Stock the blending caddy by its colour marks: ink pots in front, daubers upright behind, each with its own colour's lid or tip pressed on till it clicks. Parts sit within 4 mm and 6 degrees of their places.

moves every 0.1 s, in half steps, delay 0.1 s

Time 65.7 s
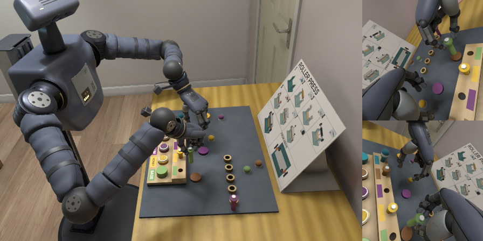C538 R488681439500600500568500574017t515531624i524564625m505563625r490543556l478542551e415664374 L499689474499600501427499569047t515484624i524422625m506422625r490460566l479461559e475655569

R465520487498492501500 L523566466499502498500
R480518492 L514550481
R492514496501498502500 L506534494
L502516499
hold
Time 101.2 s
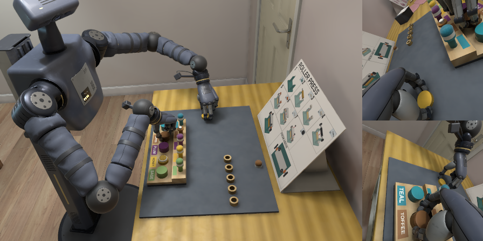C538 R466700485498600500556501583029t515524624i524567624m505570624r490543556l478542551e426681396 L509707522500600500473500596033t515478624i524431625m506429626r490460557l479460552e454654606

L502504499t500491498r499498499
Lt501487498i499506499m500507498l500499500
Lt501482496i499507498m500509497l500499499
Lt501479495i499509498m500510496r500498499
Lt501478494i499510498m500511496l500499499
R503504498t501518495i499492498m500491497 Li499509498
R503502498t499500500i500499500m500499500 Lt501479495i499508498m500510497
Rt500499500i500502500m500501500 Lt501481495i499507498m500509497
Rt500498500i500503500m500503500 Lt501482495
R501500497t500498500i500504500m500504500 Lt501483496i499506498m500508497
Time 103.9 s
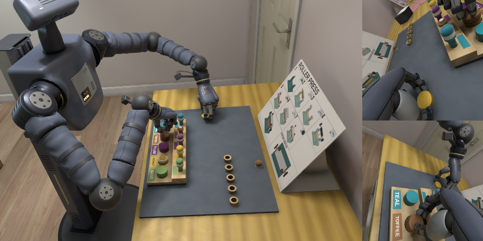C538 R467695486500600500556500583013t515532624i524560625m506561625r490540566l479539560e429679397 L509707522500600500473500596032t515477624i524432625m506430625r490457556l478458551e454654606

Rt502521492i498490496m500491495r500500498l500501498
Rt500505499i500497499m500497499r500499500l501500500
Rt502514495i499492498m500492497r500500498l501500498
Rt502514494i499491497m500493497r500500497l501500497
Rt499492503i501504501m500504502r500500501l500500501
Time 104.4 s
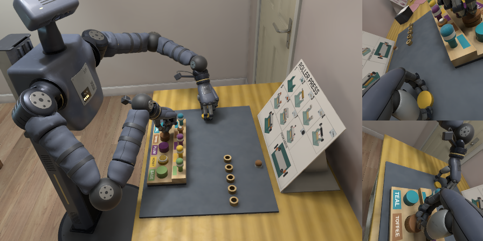C538 R467695486500600500556500583000t516545621i523553624m506553622r490540564l479539558e429679397 L509707522500600500473500596032t515477624i524432625m506430625r490457556l478458551e454654606

R500504500t499490504i501505502m500506503l500500502
R502514499r500500502l500500502
R502520499r500500501l500500501
R500524500
R500534500498500501500 Lt500487497i499504499m500506498
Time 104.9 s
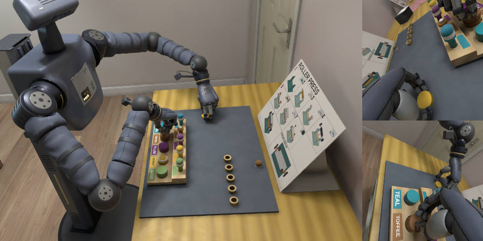C538 R467696486501600501556499583006t515537624i524557625m506558625r490540566l479539559e428680396 L509707522500600500473500596031t515477624i524432625m506430625r490457556l478458551e454654606

R501542497t500498500i500502500
R501546497t500498501
R501548497i500502500 Lt502486497i499505499m500508498
R502534496t501499501i500501500 Lt502485497i499506499m499509498
R503510498t501506498i499497499m500496498r500501498l500500499 Lt502484497
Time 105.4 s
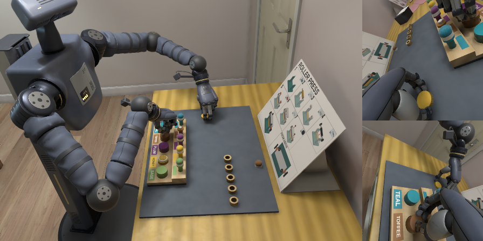C538 R467696486502600501556498583006t515537623i524558625m506558625r490540566l479539560e428680396 L508707522500600500473500596032t514477624i524431625m506429625r490457556l478458551e454654606

R502498499t502514495i499492498m500492497r500500497l501500497 Lt502483496i499507498m500509497
Rt502517493i498491497m500492496 Lt501482496m500509497
R499496498t499493502i501503501m500504502r500500502l500500501 Lt499481495i499508498
Rr500500502l500500502 Lt499480495m500509497
Rr500500502
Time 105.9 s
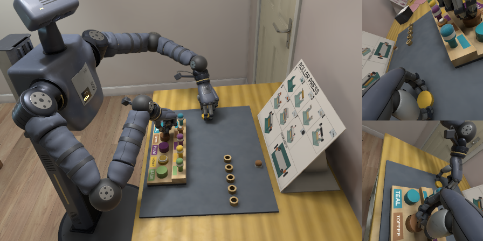C538 R467696486500600500556500583000t515542622i523555624m506555624r490540565l479539558e428679396 L509707522500600500473500596031t516477624i524432625m506430625r490457556l478458551e454654606

Rt500496502i500502501r500500501
hold
L500500500
hold
hold
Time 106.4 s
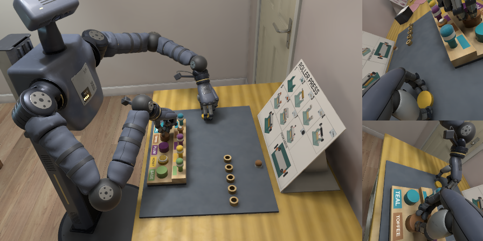C538 R467696486500600500556500583008t515535625i524558626m506558625r490540566l479539559e428679396 L509707522500600500473500596031t515477624i524432625m506430625r490457556l478458551e454654606

hold
hold
R500488500t500495500i500505500m500505500 Lt500484496i499506499m500509497
R502474499t500487500i500513500m500513500 Lt501481496i499507499m500510497
R511452495500502500500 Lt501481495i499508498
R526438488500506500500 L500498500t501480495
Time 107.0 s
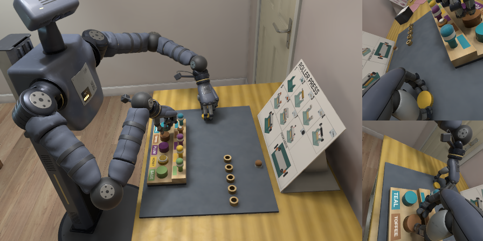C538 R468690485500600500557500582028t515525625i524569626m506569625r490540566l479539559e431677397 L509707522500600500473500596031t515477624i524432625m506429625r490457556l478458551e454654606

R553444475500512500500 L500490500
R580462462500516500500 L498478497500502500500
R593482456500518500500 L491458482500506500500
R596494453500520500500 L482442469500510500500
R598504452500520500500 L470436450500518500500
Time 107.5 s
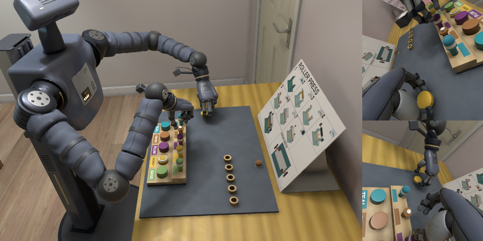C538 R489681475499600500569500573034t515522625i524571626m506571625r490540566l479539559e437669396 L507698518500600500477501597031t515477624i524432625m506429625r490457556l478458551e455652605

R596508453499520498500 L459440434500524500500
R596514453499520498500 L452448424501528502500
R596518453500520500500 L450456420501528502500
R595520455502520499500 L451464418500530500500e541492446
R595522455501520497500 L448470417500530500500
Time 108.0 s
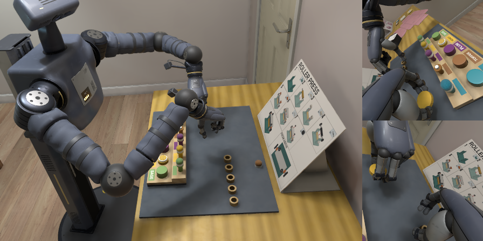C538 R515685463499600501581501559034t515522625i524571626m506571625r490540566l479539559e441666399 L494685498500600500502500600031t515477624i524432625m506429625r490457556l478458551e466650593

R595526455499520498500 L447474415500530500500
R593528456499520498500 L447478415498532501500
R594530457499520498500 L446484414498532501500
R591534460499520498500 L446492414500532500500
R581538463498518497500 L446498414500532500500
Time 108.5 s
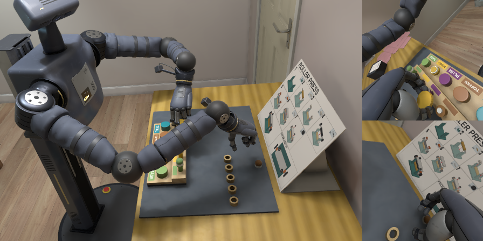C538 R541693451499600501590501543034t515522625i524571626m506571625r490540566l479539559e449661409 L480680475500600500532500595031t515477624i524432625m506429625r490457556l478458551e475650571

R567538468498514497500 L446506414498530501500e519498409
R544532480499510498500 L448522417498530501500e511504411
R524522489 L453538425499528498500t502478494i499509498m500512496e501518418
R509514496 L466554448499518498500t502475492i499510497m500513495
L482564473500508500500t503472491i498512497m499515494
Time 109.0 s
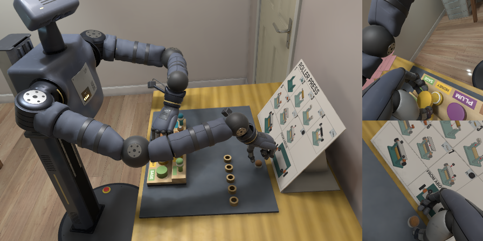C538 R552700445499600500593501536034t515522625i524571626m506571625r490540566l479539559e453657417 L467688454500600500555500583031t515477624i524432625m506429625r490457556l478458551e477654550

L493552493t502476493i498510497m499513495
L498532501t502481495i498508498m500511496
L501516502
hold
Li499508498
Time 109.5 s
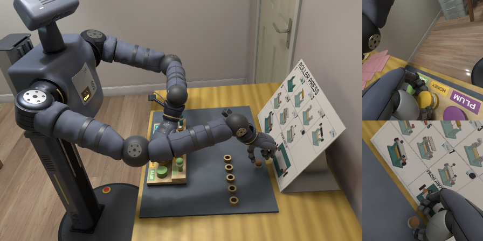C538 R552700445500600500593500536034t515522625i524571626m506571625r490540566l479539559e453657417 L466696453500600500556500583031t515477624i524432625m506430625r490457556l478458551e476658549

hold
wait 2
L500498500
L500496500
hold
hold
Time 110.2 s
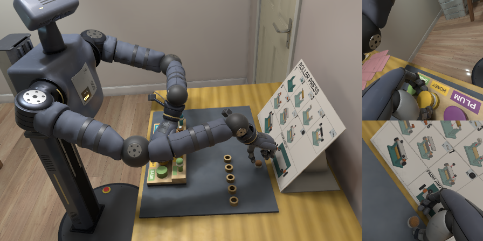C538 R552700445500600500593500536034t515522625i524571626m506571625r490540566l479539559e453657417 L466696453500600500556500583031t515477624i524432625m506430625r490457556l478458551e476658549

hold
R498502501 L497502502
R498506501 L495504503
R497512499 L495504503
R498518501 L496504501
R500520500 L497508499
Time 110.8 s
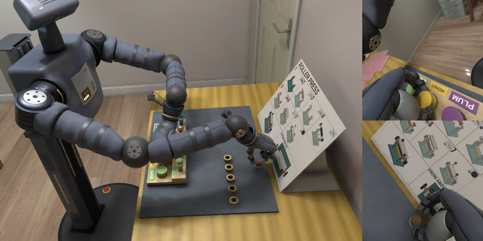C538 R551703445500600500593500536034t515522625i524571626m506571625r490540566l479539559e453658417 L465696454500600500556500583031t515477624i524432625m506430625r490457556l478458551e476658549

R500518500 L498510501
R500512500 L500512500
R500508500 L500510500
L498506501
Lt500479494
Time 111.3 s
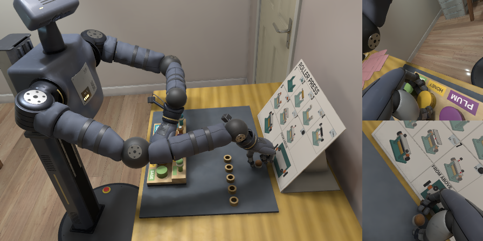C538 R551706445500600500593500536034t515522625i524571626m506571625r490540566l479539559e452659418 L465699454500600500556500583031t515477624i524432625m506430625r490457556l478458551e475660550

Lt501477494i499510498m499512496
Lt501474492i499511497m499514495
Rt500506500i500495500m500496500 L500504500t502469489i498514496m500516494
Rt500507500i500494500m500495500 L500508500t503466487i498515495m500518493
Ri500494500m500495500 L500512500t503464486i497516495m500519492
Rt500504500i500495500m500495500 L500516500
Rt501505498i500497499m500498499 L500520500t503465487i497516495m500520492
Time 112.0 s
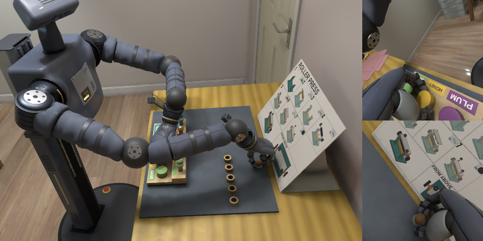C538 R551706445500600500593500536022t515529625i524565626m506566625r490540566l479539559e452659418 L465699454500600500556500583029t515475624i524433625m506430625r490457556l478458551e475660550

Rt502518494i499491497m500492497r500500498l500500498 L500522500m500519493
Rt503530488i498486495m499488494r500500497 L501526502
Rt504532486i498484494m499485493l501500497 L503524501
Rt504532486i497483494m499484493r500500497
R502502499t504530487r500500497l501501497 L503512501t503464486i498515496m500517495
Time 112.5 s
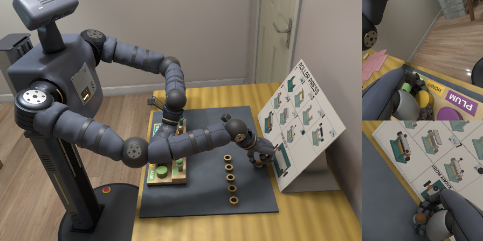C538 R551706446500600500593500536016t515533623i524564625m505564624r490540563l479539557e452659418 L465701453500600499556501583028t516476624i523434624m506430624r490457556l478458551e475661550

Rt503528488m500486494r500500497 L503504501
Rt503525490i498485495m501488495r500500497l500500498 L503502501
Rt502522492i498488496m501490496r500500497l500500498 Lm500518493
Rt502519493i498490497m500492497l500500498
Rt502516494i498491497m500493497r500501498l500501498
